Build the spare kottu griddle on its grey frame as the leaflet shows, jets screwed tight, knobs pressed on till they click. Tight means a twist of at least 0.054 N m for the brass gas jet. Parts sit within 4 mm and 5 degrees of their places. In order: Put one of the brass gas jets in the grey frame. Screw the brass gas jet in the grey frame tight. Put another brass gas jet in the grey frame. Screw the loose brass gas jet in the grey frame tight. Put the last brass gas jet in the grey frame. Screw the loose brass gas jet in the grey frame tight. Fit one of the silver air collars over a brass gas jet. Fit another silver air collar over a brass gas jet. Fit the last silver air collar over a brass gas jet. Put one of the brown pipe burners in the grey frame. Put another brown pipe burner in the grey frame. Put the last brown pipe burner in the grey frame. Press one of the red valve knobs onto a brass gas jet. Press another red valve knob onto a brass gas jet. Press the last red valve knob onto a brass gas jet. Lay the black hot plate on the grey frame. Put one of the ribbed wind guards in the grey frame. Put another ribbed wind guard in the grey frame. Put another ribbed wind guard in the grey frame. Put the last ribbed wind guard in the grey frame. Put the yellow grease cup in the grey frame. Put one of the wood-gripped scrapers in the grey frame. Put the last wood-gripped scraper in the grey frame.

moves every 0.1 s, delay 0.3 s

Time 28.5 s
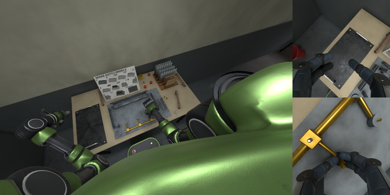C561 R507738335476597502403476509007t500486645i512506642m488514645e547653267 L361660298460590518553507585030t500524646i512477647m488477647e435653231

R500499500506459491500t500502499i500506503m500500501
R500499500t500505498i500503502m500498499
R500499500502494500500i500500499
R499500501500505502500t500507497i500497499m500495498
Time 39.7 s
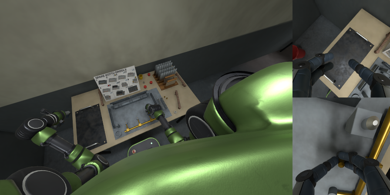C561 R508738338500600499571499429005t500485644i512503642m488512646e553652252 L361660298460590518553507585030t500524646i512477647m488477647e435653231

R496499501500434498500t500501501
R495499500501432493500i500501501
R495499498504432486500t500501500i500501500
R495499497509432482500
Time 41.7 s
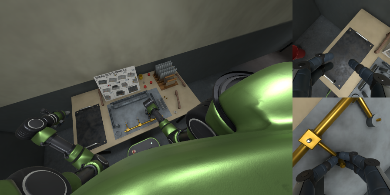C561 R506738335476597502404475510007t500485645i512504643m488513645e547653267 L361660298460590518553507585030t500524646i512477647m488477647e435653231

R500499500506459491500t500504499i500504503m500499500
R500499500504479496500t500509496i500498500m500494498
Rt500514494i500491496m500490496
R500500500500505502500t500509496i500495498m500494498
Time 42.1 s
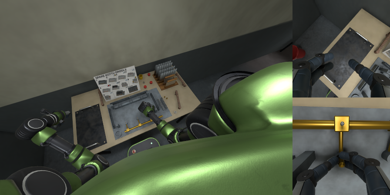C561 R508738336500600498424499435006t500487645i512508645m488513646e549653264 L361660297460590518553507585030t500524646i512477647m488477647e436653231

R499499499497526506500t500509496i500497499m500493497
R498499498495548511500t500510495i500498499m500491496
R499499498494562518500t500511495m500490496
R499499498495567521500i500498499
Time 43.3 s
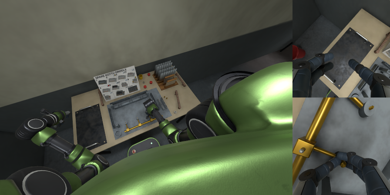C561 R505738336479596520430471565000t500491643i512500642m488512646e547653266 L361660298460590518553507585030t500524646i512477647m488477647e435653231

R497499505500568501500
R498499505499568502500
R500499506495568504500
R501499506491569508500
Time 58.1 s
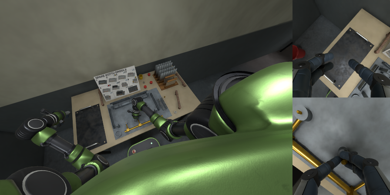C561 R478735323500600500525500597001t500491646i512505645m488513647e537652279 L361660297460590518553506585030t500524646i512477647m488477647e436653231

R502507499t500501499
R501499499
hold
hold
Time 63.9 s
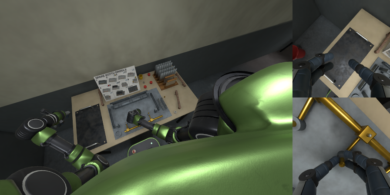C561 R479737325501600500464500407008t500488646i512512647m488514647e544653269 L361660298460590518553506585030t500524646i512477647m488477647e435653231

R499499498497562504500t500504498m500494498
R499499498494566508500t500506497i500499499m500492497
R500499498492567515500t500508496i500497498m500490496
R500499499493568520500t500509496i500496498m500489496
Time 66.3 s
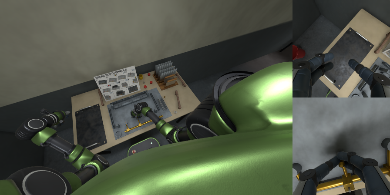C561 R478737326503600500600497504000t500489645i512501642m488511646e549653264 L361660297460590518553506585030t500524646i512477647m488477647e436653230

Rt500498500i500502500m500502500
Rt500498500i500504501m500503500
Rt500499500m500503500
Rt500499499m500501500
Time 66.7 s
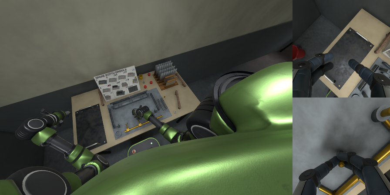C561 R479737326500600499591500459002t500487645i512501642m488512646e553653261 L361660297460590518553506585030t500524646i512477647m488477647e436653231

hold
Ri500501500
hold
hold
R499500499500483500500
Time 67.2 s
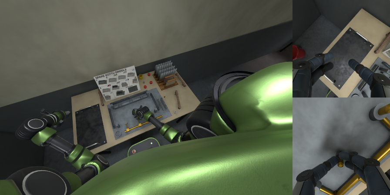C561 R479737326500600500591500458007t500485644i512505643m488514646e553653261 L361660298460590518553506585030t500524646i512477647m488477647e436653231

R497500500500465500500t500501500
R495500500500449498500
R495500499501440495500
R495499498503435490500
R495499497507433484500
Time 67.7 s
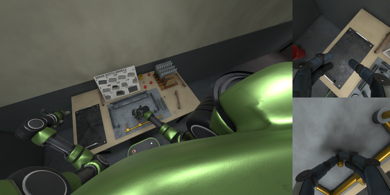C561 R478737326501600500598499481007t500485644i512505643m488514646e550653264 L361660298460590518553506585030t500524646i512477647m488477647e435653231

R496499496510433482500
R497499495512433485500i500501500
R499499494510433491500t500499501i500506502m500501500
R501499494506433496500
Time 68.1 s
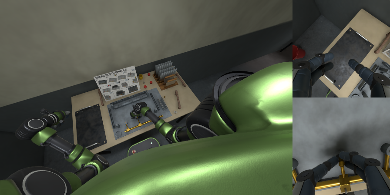C561 R477737326511599510584486552006t500486644i512505643m488514646e542653271 L361660297460590518553507585030t500524646i512477647m488477647e436653231

R502500495502433498500t500499501i500506503
R503500496500433499500t500499500i500505502
R504500497500433499500t500499500i500504502
R504500498500433500500i500503501m500501500
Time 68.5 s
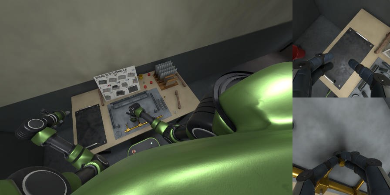C561 R476737325506595529520470593010t500485645i512510644m488514646e541653272 L361660297460590518553506585030t500524646i512477647m488477647e436653231

R505500498500433500500
R505500498500433500500t500499500
R505500499499433498500
R504500500498433494500t500498501
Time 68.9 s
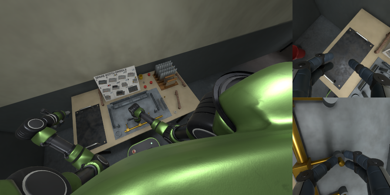C561 R477737324483595525448470580013t500484645i512514646m488515646e541653272 L361660298460590518553506585030t500524646i512477647m488477647e436653231

R503499501499433488500
R502499501501433481500
R501499500505433479500
R501499500507433481500t500500499i500501500
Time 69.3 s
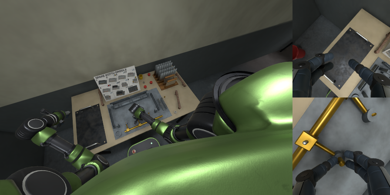C561 R478737324474596505406473519014t500484645i512514646m488515646e540653273 L361660298460590518553506585030t500524646i512477647m488477647e435653231

R501499500507433488500
R503499501505433494500t500501500
R504499501503445498500t500504500i500496500m500496500
R503499501502466500500
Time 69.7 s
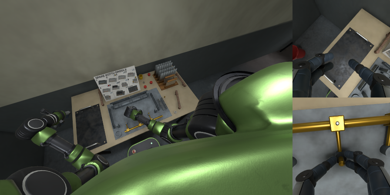C561 R479737324496600498418495444015t500483645i512515646m488515646e538653273 L361660297460590518553507585030t500524646i512477647m488477647e436653230

Rt500505500i500496500
Rt500501500i500499500m500499500
Rt500505498i500497499m500496499
R501500499t500508496i500495497m500494497
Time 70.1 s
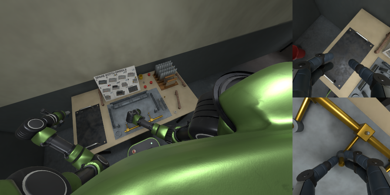C561 R479737325500600500462500407009t500486645i512512646m488513646e544653269 L361660298460590518553506585030t500524646i512477647m488477647e435653231

R501500498500512500500t500506497i500496498m500495498
R500500497500533501500t500506498i500496499m500494498
R499499497498552502500
R499499497495563505500t500507498m500493498
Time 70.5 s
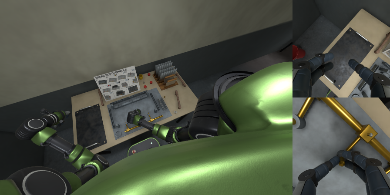C561 R479737324500600500463500407004t500489644i512508645m488512646e545653269 L361660298460590518553506585030t500524646i512477647m488477647e436653231

R499499498493567510500t500509496i500497499m500492497
R500500498492568517500t500510495i500496498m500491496
R500500498495568520500t500512495i500496498m500489496
R499499498498568519500t500513494i500496498m500488495
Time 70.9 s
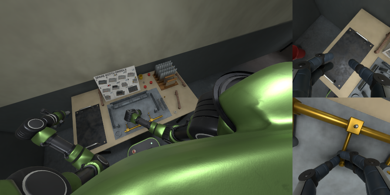C561 R479737324495600498418495442003t500489645i512506644m488512646e537653273 L361660297460590518553507585030t500524646i512477647m488477647e435653231

R497499498501568513500m500487495
R495498499501568507500i500497499m500485494
R495498500501568503500
R495498501500568501500m500485493
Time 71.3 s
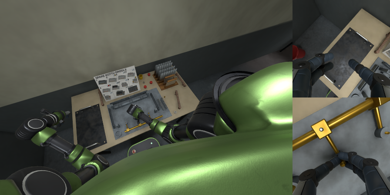C561 R478737323475597506405474518000t500491643i512502642m488513647e541653272 L361660297460590518553507585030t500524646i512477647m488477647e435653231

R495498502500568501500
R496498503500568501500
R497498504500568501500
R498498505500568501500
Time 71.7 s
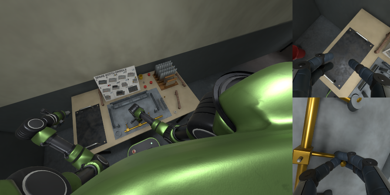C561 R477737324484596525447470579000t500491643i512501642m488512647e541653272 L361660298460590518553506585030t500524646i512477647m488477647e435653231

R499498505498568502500
R500498506494568504500
R502498506490568509500
R505498506487568515500
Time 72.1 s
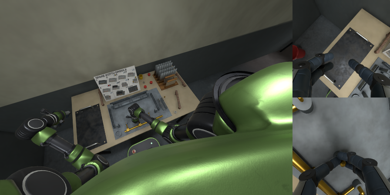C561 R476737325507595529519470593000t500491643i512501642m488512647e540653273 L361660298460590518553506585030t500524646i512477647m488477647e436653231

R507498505489568519500
R507498503493568518500
R507498501497565513500
R506499500500561507500
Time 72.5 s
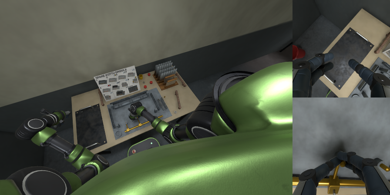C561 R477737326512599508583485553000t500491643i512501642m488512646e544653271 L361660297460590518553506585030t500524646i512477647m488477647e436653231

R505499499501554503500t500509496m500489495
R503499499501537501500t500504499i500499500m500497499
R502498499501520501500t500499500i500501500m500501500
Rt500498499i500503500m500502500
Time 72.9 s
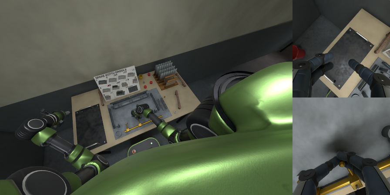C561 R478737326501600499598499481000t500490644i512500642m488511646e551653263 L361660297460590518553506585030t500524646i512477647m488477647e436653231

Rt500498499i500504500m500503500
hold
hold
Rm500499500
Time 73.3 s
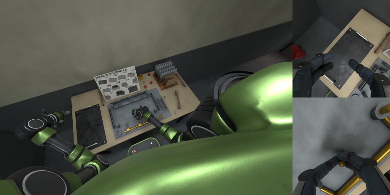C561 R478737326500600500591500458003t500487644i512501642m488513646e553653262 L361660298460590518553506585030t500524646i512477647m488477647e435653231

Rm500499500
hold
R501500499
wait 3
R500499499500482500500
R499499499500464500500
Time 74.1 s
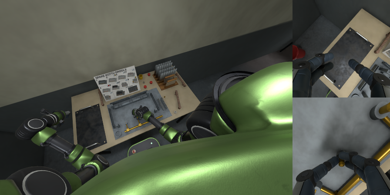C561 R478737326500600500591500458006t500486644i512504642m488514646e553653262 L361660298460590518553507585030t500524646i512477647m488477647e435653231

R498499500500448499500
R496499499500440496500
R495499498502435490500
R495499496507433483500
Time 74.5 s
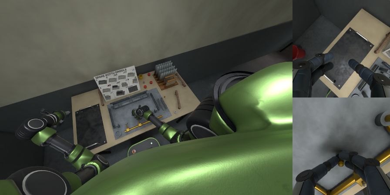C561 R478737326501600500599499488006t500486644i512504642m488514646e550653264 L361660298460590518553506585030t500524646i512477647m488477647e435653231

R496499495511433482500t500501500
R497499494512433485500
R499499495510433491500
R501500495506433496500
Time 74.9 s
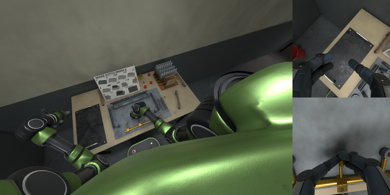C561 R477737325513598513578482560006t500486644i512504642m488514646e543653271 L361660297460590518553507585030t500524646i512477647m488477647e436653230

R503500496502433499500
R503500496500433499500
R504499497500433499500
R504499497500433500500
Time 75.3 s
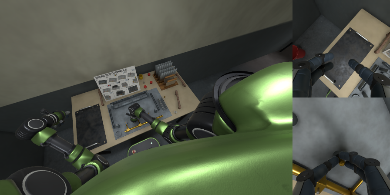C561 R476737325503595530511470595006t500486644i512504642m488514646e541653272 L361660297460590518553506585030t500524646i512477647m488477647e436653231

R505499498500433500500
R505500498500433500500
R505500499499433498500t500499500
R504499500498433494500t500499500
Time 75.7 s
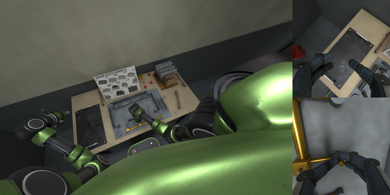C561 R477737324481595523440470574006t500486644i512504642m488514646e542653272 L361660298460590518553506585030t500524646i512477647m488477647e436653231

R503499501499433488500t500499500
R501499501501432481500t500500501i500505501
R500499500505432479500t500499501i500508503m500501500
R501499500507433481500i500509503
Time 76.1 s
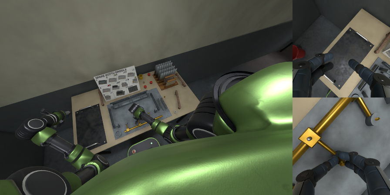C561 R478737323475597503404475509006t500485644i512504642m488514646e540653273 L361660298460590518553507585030t500524646i512477647m488477647e435653231

R502499500507433488500t500499501i500507503
R504499501505433494500
R504499501503445498500t500504500i500498501m500496500
R503499501502466500500
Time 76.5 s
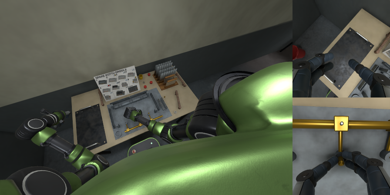C561 R479737324498600498424497435012t500485645i512512645m488515646e538653273 L361660297460590518553506585030t500524646i512477647m488477647e436653231

Rt500504500
Rt500503499
Rt500509496i500495497m500494497
Rt500514493i500490496m500489495
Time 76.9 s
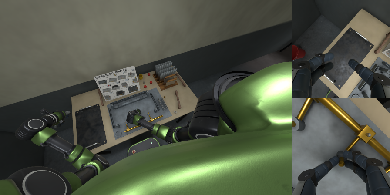C561 R479737324500600500464500407007t500487645i512511646m488513647e544653269 L361660298460590518553506585030t500524646i512477647m488477647e435653231

R500500498500512500500t500514493i500490496m500488495
R499499497500533501500t500514493m500487495
R498499497498553502500t500513494
R498499497496564505500i500498499m500486495
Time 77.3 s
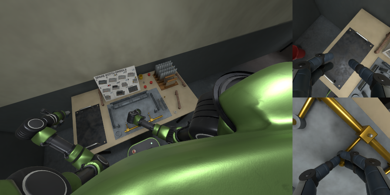C561 R479737324500600500462500408000t500490644i512503643m488512646e545653269 L361660298460590518553507585030t500524646i512477647m488477647e436653231

R498499497493567510500
R499499498492568517500
R499499498494568521500
R499499498498568519500
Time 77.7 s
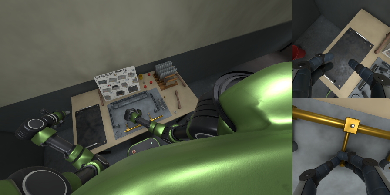C561 R479737323494600498413494450000t500490644i512501642m488512646e537653273 L361660297460590518553507585030t500524646i512477647m488477647e436653231

R497499498501568513500
R496499499501568506500t500511495m500486493
R495499500500568502500
R495499501500568501500t500510496i500499500
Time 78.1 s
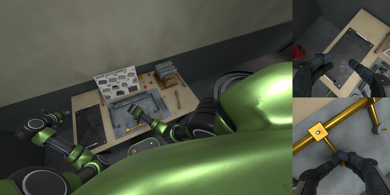C561 R478737323474596508407472526000t500491643i512501642m488513647e541653272 L361660297460590518553507585030t500524646i512477647m488477647e435653231

R496498502500568501500
R497498503500568501500
R498498504499569501500
R499499504499569501500
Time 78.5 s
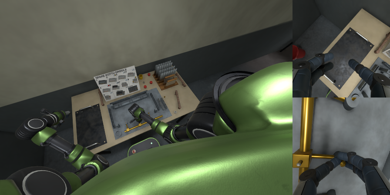C561 R477737324486595526454470584000t500491644i512501643m488512647e541653272 L361660298460590518553506585030t500524646i512477647m488477647e436653231

R500499505498569501500
R501498505495568503500t500509497i500500499
R503498505490568508500
R505498505487568515500
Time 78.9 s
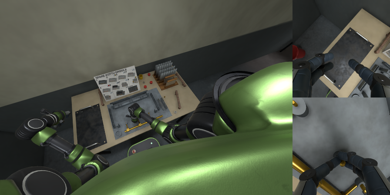C561 R476737325508596528528471591000t500491644i512501643m488512647e540653273 L361660298460590518553506585030t500524646i512477647m488477647e436653231

R507499504488568519500i500500501m500487494
R508499502492568518500t500509496i500501501
R507499500497566513500
R506499499499562507500t500508496m500489495
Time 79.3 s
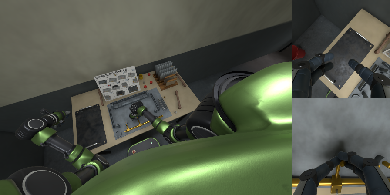C561 R477737326510599506588489546000t500490645i512502642m488512646e544653270 L361660297460590518553506585030t500524646i512477647m488477647e436653230

R505499498500554503500t500506497m500492496
R503499498500537501500t500503499m500498499
R502499498501520501500t500501500m500501500
R501499498t500499500i500502500m500503500
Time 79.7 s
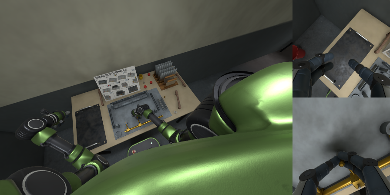C561 R478737326501600500597499475001t500489645i512502643m488511646e551653263 L361660297460590518553506585030t500524646i512477647m488477647e436653231

Rt500497500i500504500m500503500
R501499499500500500500m500503500
Rm500501500
hold
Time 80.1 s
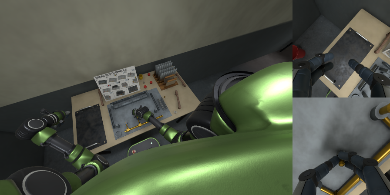C561 R478737326500600500591500458005t500487645i512504643m488514646e553653261 L361660298460590518553507585030t500524646i512477647m488477647e435653231

Rm500499500
hold
R501500499t500499500i500505502
Ri500507503m500501500
Rt500498500i500507503
Ri500505502
R500499499500497500500i500503501
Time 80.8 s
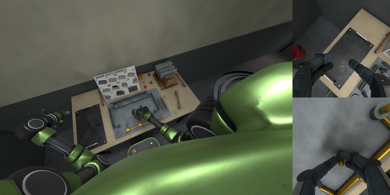C561 R478737326500600500591500458009t500485645i512508644m488515646e553653261 L361660298460590518553506585030t500524646i512477647m488477647e435653231

R500500499500482500500
R498500500500465500500i500502500
R497500500500450499500
R495499500500441496500
